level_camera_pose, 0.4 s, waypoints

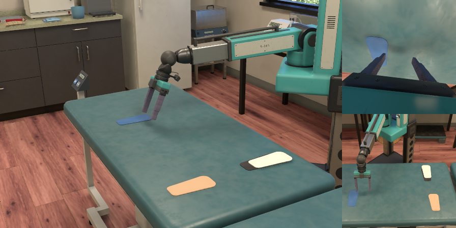R -124 743 1928, -37 91 -18, 44 0 -90, 96. Camera 799, -1 36 93, 100 3 0
R469686732463591482544500410096

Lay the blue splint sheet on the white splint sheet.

R452689746463591482544500410096
